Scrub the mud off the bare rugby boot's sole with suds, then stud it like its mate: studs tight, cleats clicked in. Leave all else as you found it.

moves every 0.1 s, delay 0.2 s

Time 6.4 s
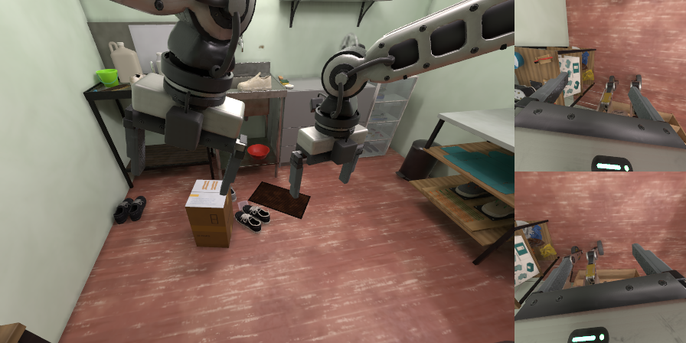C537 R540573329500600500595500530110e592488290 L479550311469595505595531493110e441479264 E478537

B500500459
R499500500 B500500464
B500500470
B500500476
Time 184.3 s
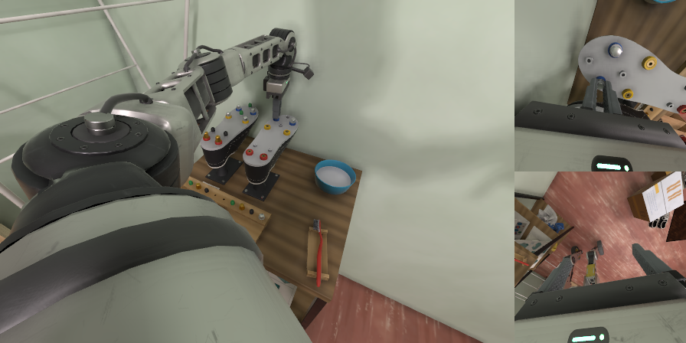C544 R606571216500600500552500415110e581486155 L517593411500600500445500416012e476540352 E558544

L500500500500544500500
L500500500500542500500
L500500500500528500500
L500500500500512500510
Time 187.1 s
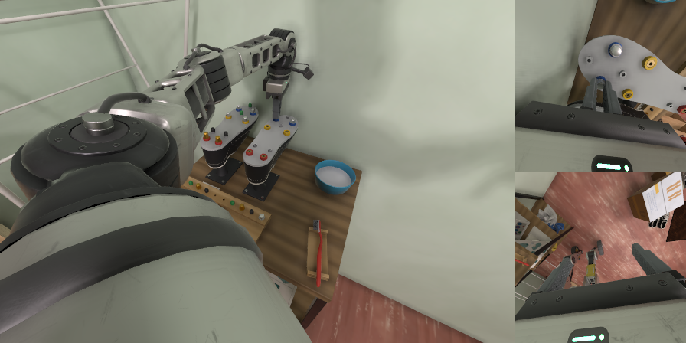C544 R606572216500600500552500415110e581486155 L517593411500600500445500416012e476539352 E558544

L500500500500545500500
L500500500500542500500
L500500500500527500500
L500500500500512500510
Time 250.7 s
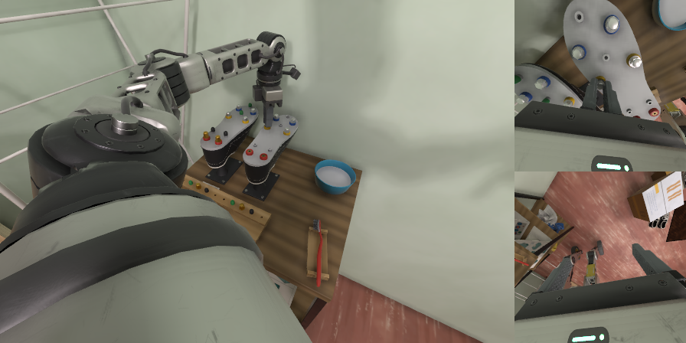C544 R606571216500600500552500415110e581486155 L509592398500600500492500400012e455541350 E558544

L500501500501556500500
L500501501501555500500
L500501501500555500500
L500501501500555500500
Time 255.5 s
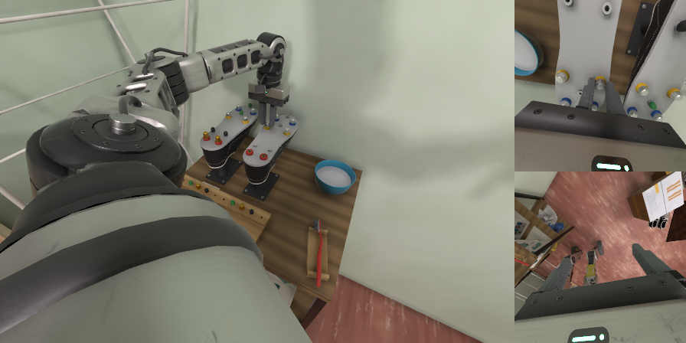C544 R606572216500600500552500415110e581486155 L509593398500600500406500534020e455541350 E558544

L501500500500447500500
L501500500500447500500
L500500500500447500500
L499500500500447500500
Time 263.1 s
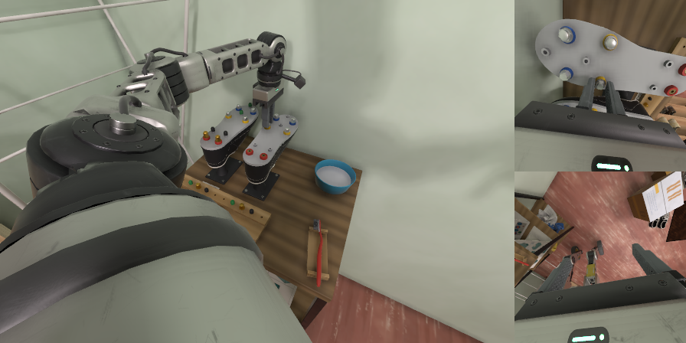C544 R606571216500600500552500415110e581486155 L509592398500600500479500402020e455541350 E558544

hold
hold
L500500500500500500480
hold
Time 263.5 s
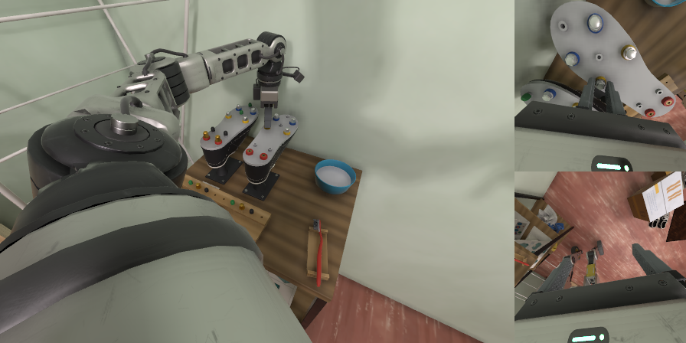C544 R606571216500600500552500415110e581486155 L509592398500600500497500400020e455541350 E558544

hold
hold
hold
hold
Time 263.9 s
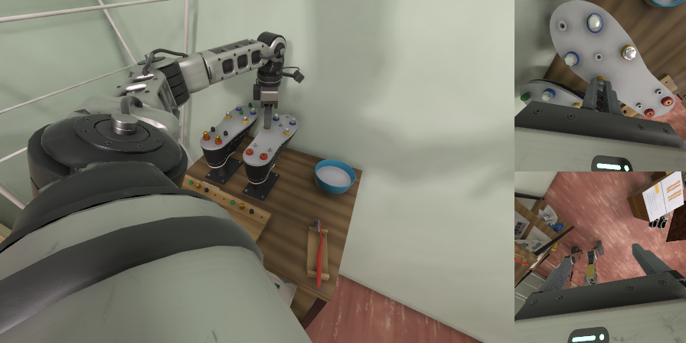C544 R606571216500600500552500415110e581486155 L509592398500600500497500400012e455541350 E558544

L500500500500522500500
L500500500500545500500
L500500500500552500500
L500500500500552500500
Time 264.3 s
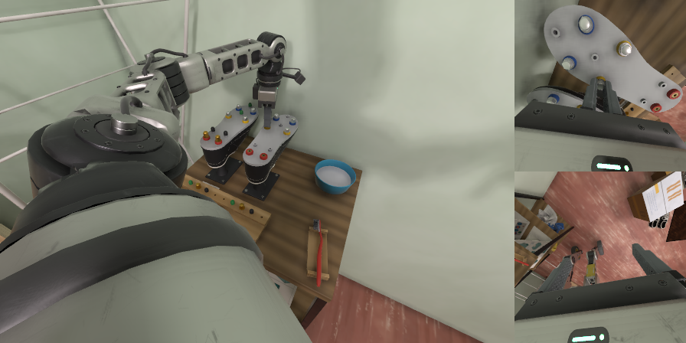C544 R606571216500600500552500415110e581486155 L509592398500600500455500411012e455541350 E558544

L500500501500553500500
L500500501500553500500
L500500501500553500500
L500500501500553500500
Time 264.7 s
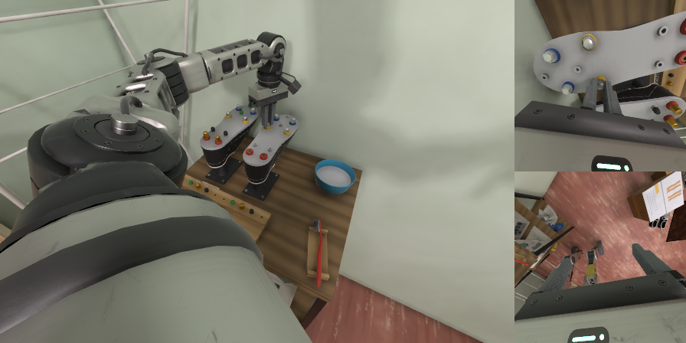C544 R606571216500600500552500415110e581486155 L509592398500600500405500470012e455541350 E558544

L500500501500552500500
L500500501500552500500
L501500501500553500500
L501500501500553500500
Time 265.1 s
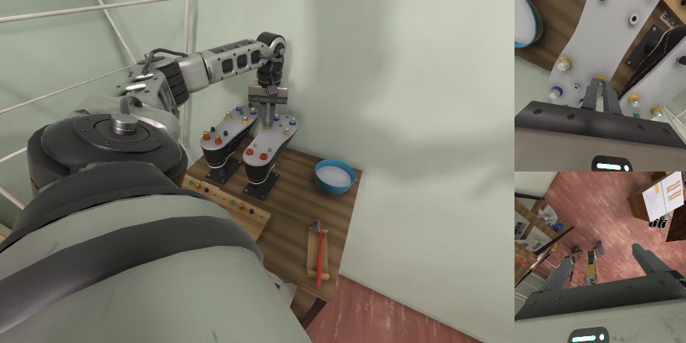C544 R606571216500600500552500415110e581486155 L509592398500600500412500547012e455541350 E558544

L501500501500553500500
L501500501500553500500
L501500501500552499500
L501500501500552499500
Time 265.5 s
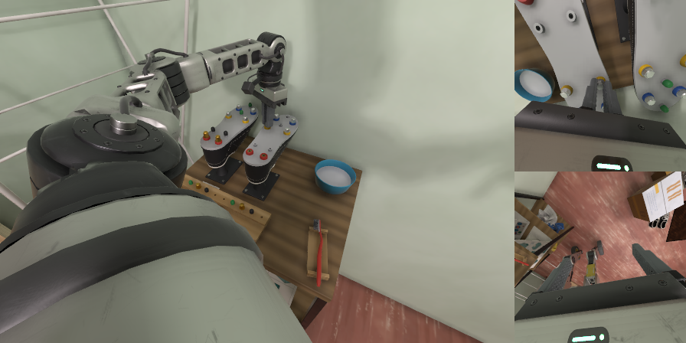C544 R606571216500600500552500415110e581486155 L509592398500600500473500596012e455541350 E558544

L501500500500553500500e499495500
L501499500500553500500
L501499500500553500500
L501499500500553500500
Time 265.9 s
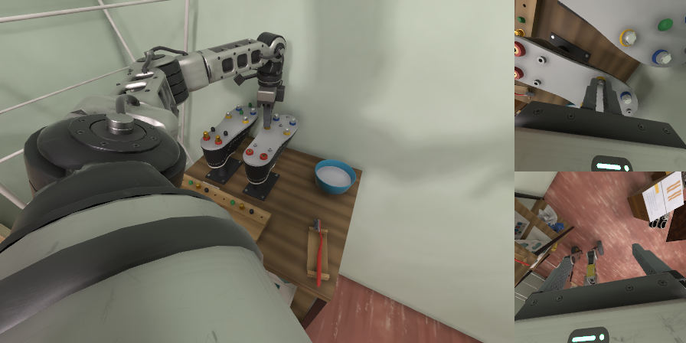C544 R606571216500600500552500415110e581486155 L509593398500600500550500587012e455540350 E558544

L501499500500553500500
L501499500500552500500
L501499500500552500500
L501499500500553500500
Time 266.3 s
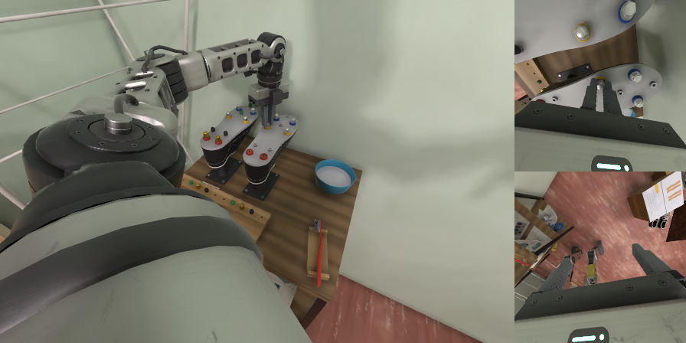C544 R606571216500600500552500415110e581486155 L509593398500600500597500525012e455540350 E558544

L500499500500553500500
L500499500500549500500
L500499500500532500500
L500499500500514500510
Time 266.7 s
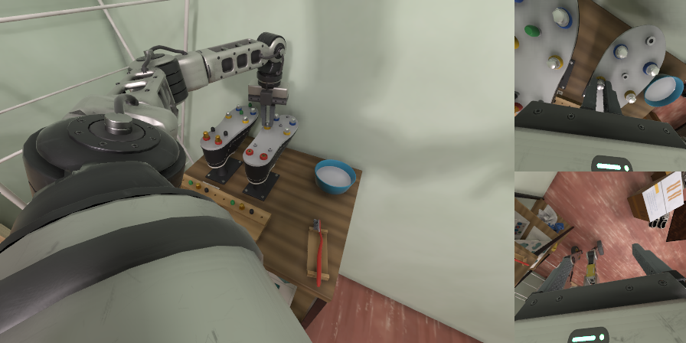C544 R606571216500600500552500415110e581486155 L509593398500600500588500453012e455540350 E558544

L500499500500504500508
hold
hold
hold
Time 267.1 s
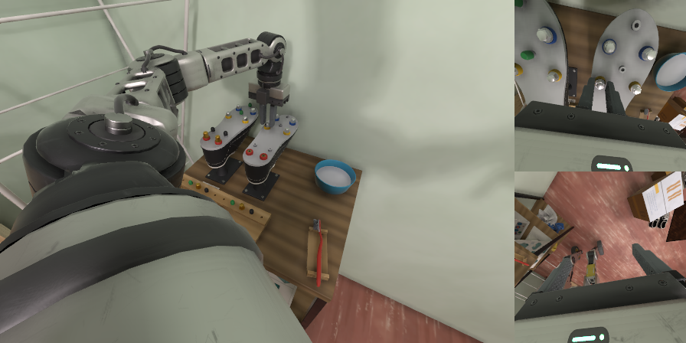C544 R606571216500600500552500415110e581486155 L509592398500600500585500447020e455540350 E558544

hold
L500500500500477500500
L500500500500454500500
L500501500500445500500
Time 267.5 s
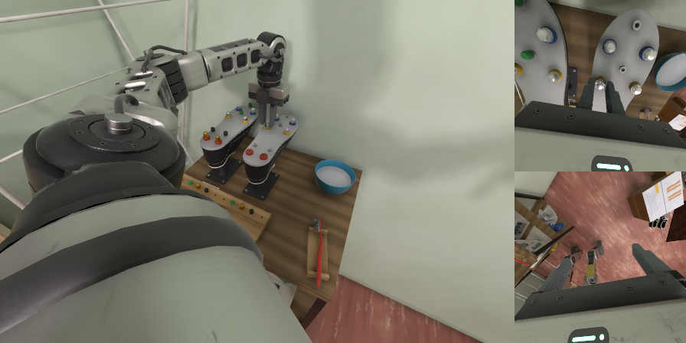C544 R606571216500600500552500415110e581486155 L509592398500600500595500469020e455540350 E558544

L500500500500445500500
L500500500500445500500
L500500500500445500500
L500500500500445499500
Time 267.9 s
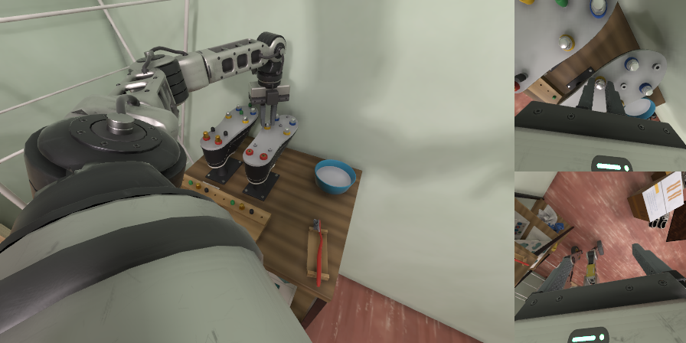C544 R606571216500600500552500415110e581486155 L509593398500600500587500550020e455540350 E558544

L500500500500445499500
L500500500500445500500
L500500500500445500500
L501500500500445500500
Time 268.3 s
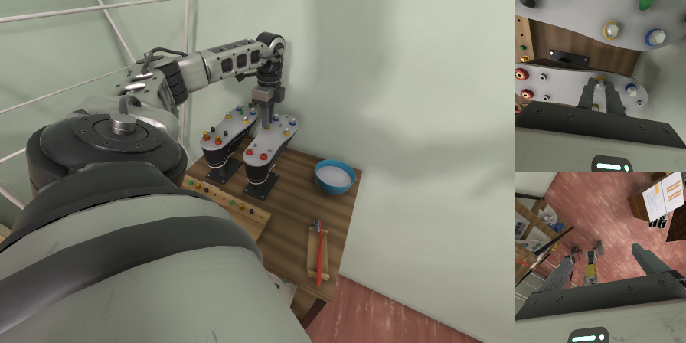C544 R606571216500600500552500415110e581486155 L509593398500600500532500595020e455541350 E558544

L500500500500445500500e499496500
L500500500500445500500
L500499500500444500500
L500500500500444500500
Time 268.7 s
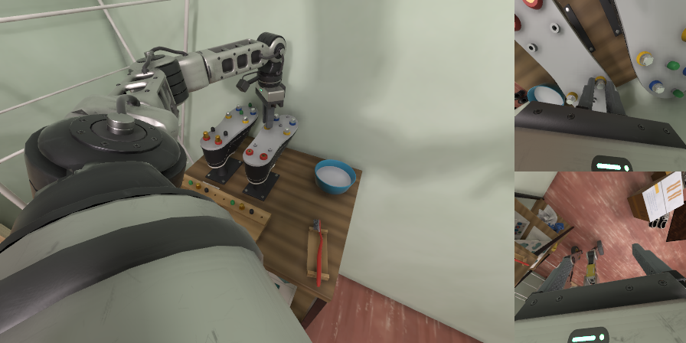C544 R606571216500600500552500415110e581486155 L509592398500600500442500581020e455540350 E558544

L500500500500445500500
L500500500500445500500
L500500500500445500500
L500500500500445500500
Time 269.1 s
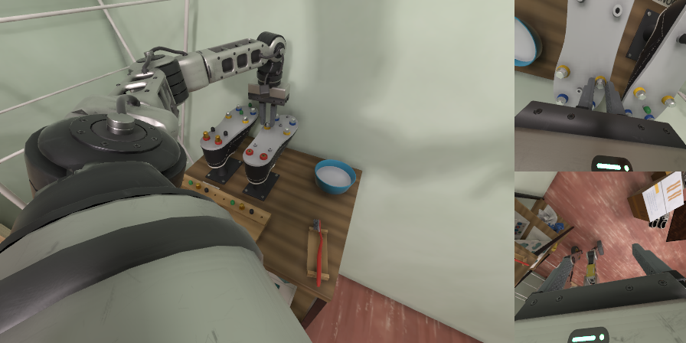C544 R606571216500600500552500415110e581486155 L509592398500600500401500511020e455541350 E558544

L500500500500449500500
L500500500500468500500
hold
hold
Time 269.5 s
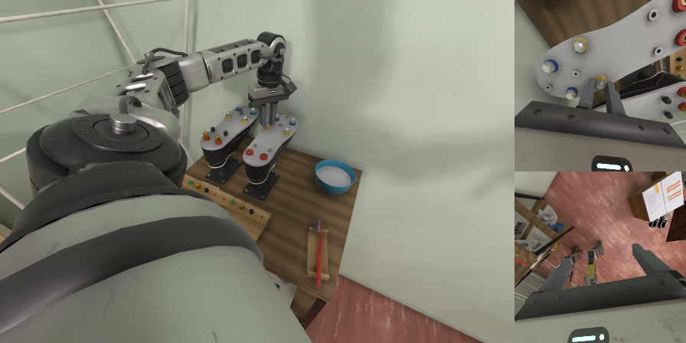C544 R606571216500600500552500415110e581486155 L509592398500600500412500453020e455541350 E558544

L500500500500500500480
hold
hold
hold
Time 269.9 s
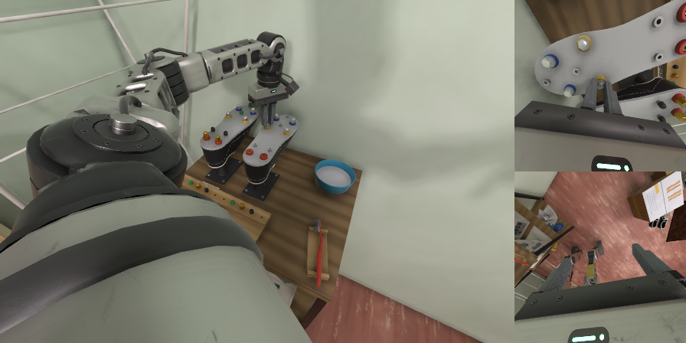C544 R606571216500600500552500415110e581486155 L509592398500600500412500453012e455541350 E558544

hold
hold
L501500500500522500500
L501500500500544500500
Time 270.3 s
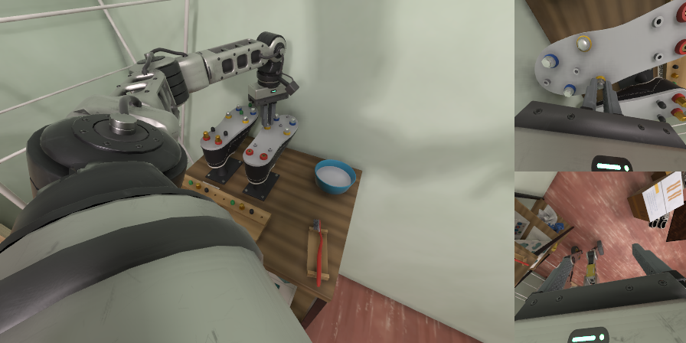C544 R606571216500600500552500415110e581486155 L509592398500600500412500453012e455541350 E558544

L501500500500552500500
L500500500500552500500
L500500500500552500500
L500500500500552500500
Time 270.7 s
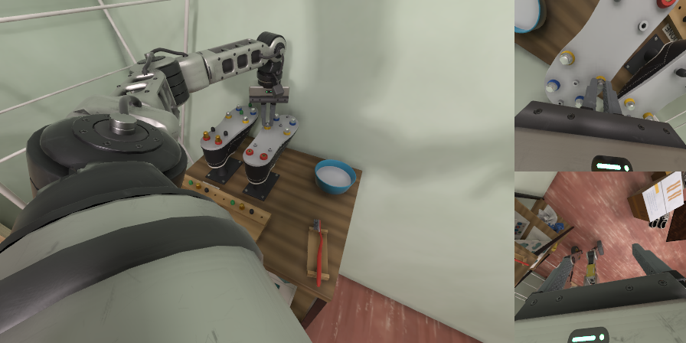C544 R606571216500600500552500415110e581486155 L509592398500600500403500523012e455541350 E558544

L500500500500552500500
L500500500500552500500
L500500500500552500500
L500500500500552500500
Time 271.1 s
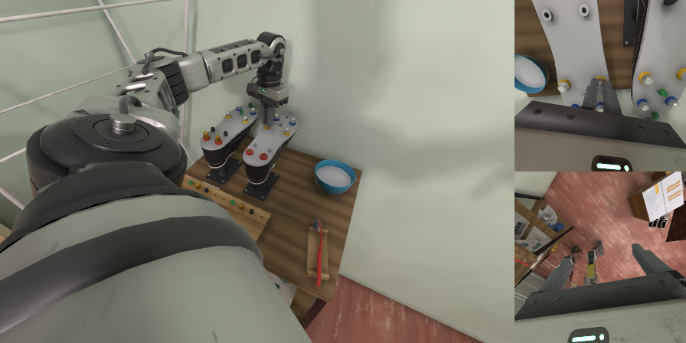C544 R606571216500600500552500415110e581486155 L509592398500600500448500585012e455541350 E558544

L500500500500552500500
L500500500500552500500
L500500500500552500500
L500500500500552500500
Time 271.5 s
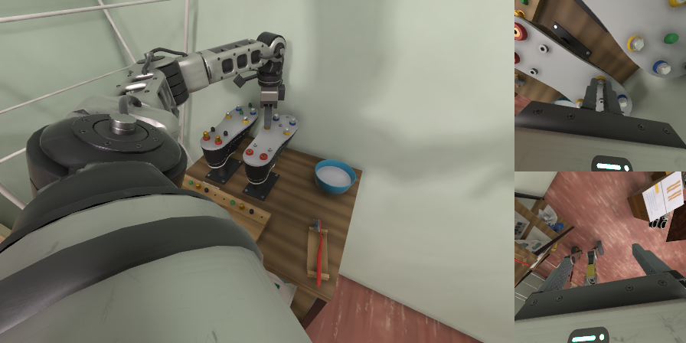C544 R606571216500600500552500415110e581486155 L509592398500600500524500597012e455541350 E558544

L500500501500553500500
L500500501500550500500
L500500500500532500500
L501500500
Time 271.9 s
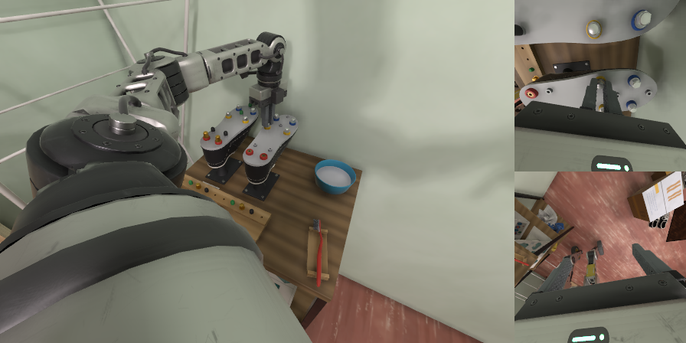C544 R606571216500600500552500415110e581486155 L509592398500600500584500554014e455541350 E558544

hold
hold
L500500500500501500510
L500500500500501500506
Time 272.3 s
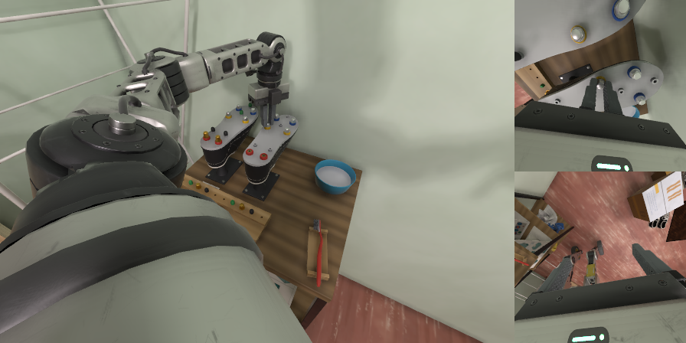C544 R606571216500600500552500415110e581486155 L509592398500600500589500545014e455541350 E558544

hold
L500500500
L500497500
L500491500
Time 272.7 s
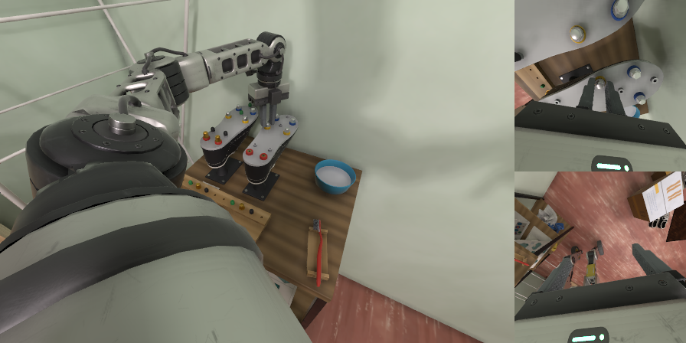C544 R606571216500600500552500415110e581486155 L509592398500600500590500544020e455541350 E558544

L499482497500501500500
L497474491500503500500
L493475479500505500500
L487486465500507500500
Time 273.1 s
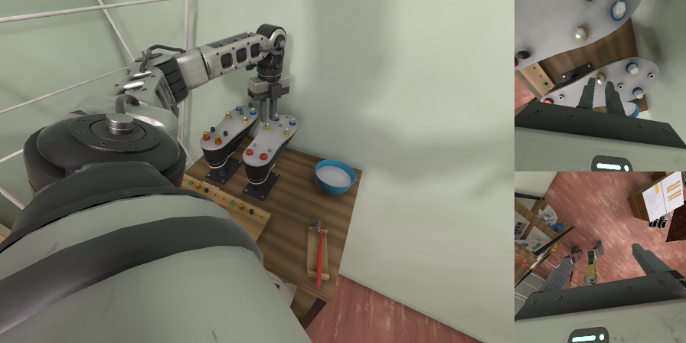C544 R606571216500600500552500415110e581486155 L509585396500600500591500542020e454539350 E558544

L483495456500507500500
L483499452500507500500
L483500451499507500500
L483501451499507500500
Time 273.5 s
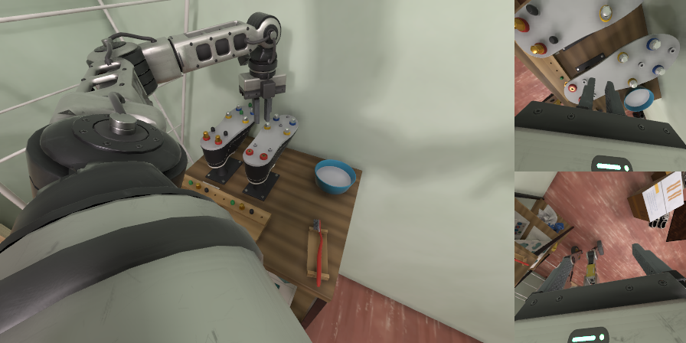C544 R606571216500600500552500415110e581486155 L502581378500600501594499533020e438533344 E558544

L483504452499507500500e471485480
L483509453499507500500e475489480
L485518458499507500500e480490482
L488530465499507500500
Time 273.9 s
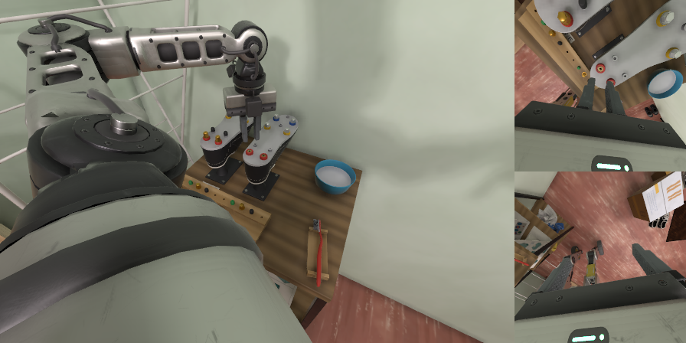C544 R606571216500600500552500415110e581486155 L494583358500600501597500522020e425526336 E558544

L491540473499508500500
L493546482499508500500
L495548488500507500500
L497549492500507500500
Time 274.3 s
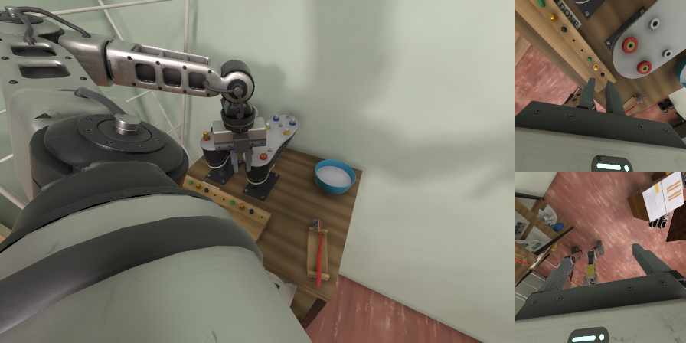C544 R606571216500600500552500415110e581486155 L490602345500600500600500510020e422523333 E558544

L499546495500506500500
L500540498500505500500
L500527499500504500500
L499512500
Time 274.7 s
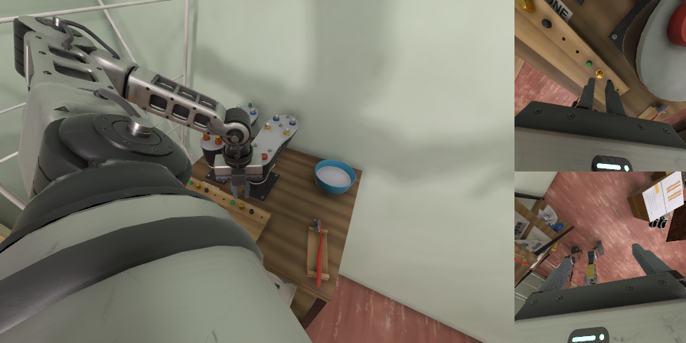C544 R606571216500600500552500415110e581486155 L489619343500600500600500502020e428527338 E558544

L499502500
hold
hold
hold
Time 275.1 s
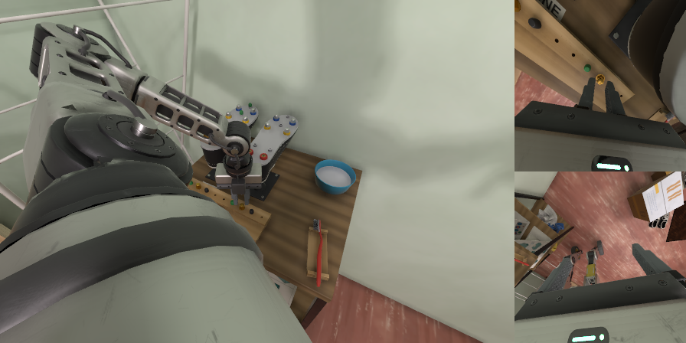C544 R606571216500600500552500415110e581486155 L489622343500600500600500500020e429528338 E558544

hold
hold
L501508500
L501515500
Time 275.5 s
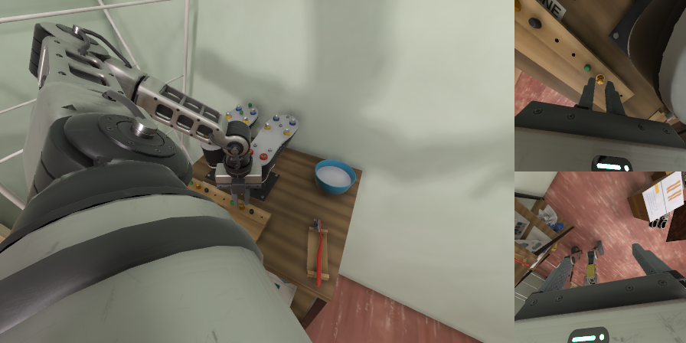C544 R606571216500600500552500415110e581486155 L489623343500600500600500500020e429528338 E558544

L500514500
L500509500
L499505500
hold
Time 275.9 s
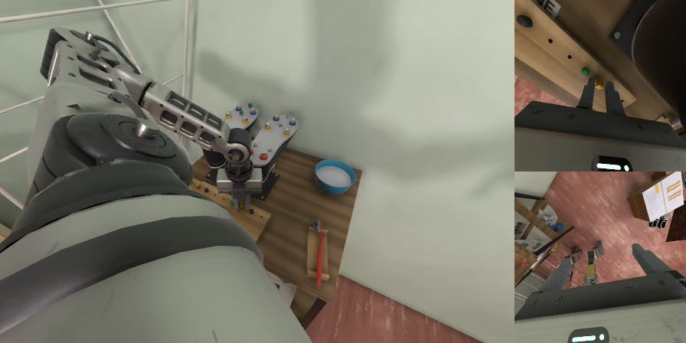C544 R606571216500600500552500415110e581486155 L489628343500600500600500500020e431530340 E558544

hold
L501500500500500500480
hold
hold
